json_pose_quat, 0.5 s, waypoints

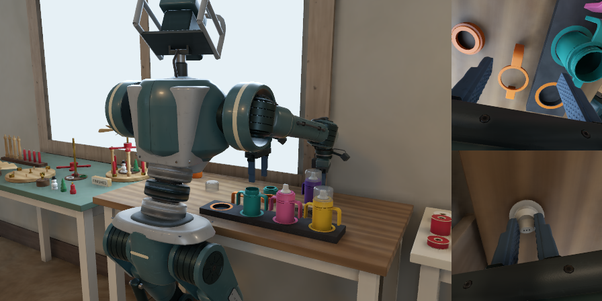R 626 -226 37, 0 0 -100, -98 -21 0, 20. L 340 -87 128, 1 -1 -100, -100 0 -1, 82. Base. Camera -850 -694 483, 83 52 -19, 53 -85 0
{"right": {"position": [0.626, -0.226, 0.037], "rotation": [0.001, -0.778, 0.628, 0.002], "gripper": 0.020}, "left": {"position": [0.340, -0.087, 0.128], "rotation": [0.001, 0.707, -0.707, 0.005], "gripper": 0.082}, "base": [0.000, 0.000, 0.000]}

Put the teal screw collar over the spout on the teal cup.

{"right": {"position": [0.591, -0.216, 0.149], "rotation": [0.003, -0.818, 0.575, -0.002], "gripper": 0.007}, "left": {"position": [0.493, -0.049, 0.091], "rotation": [-0.002, 0.707, -0.707, 0.009]}}
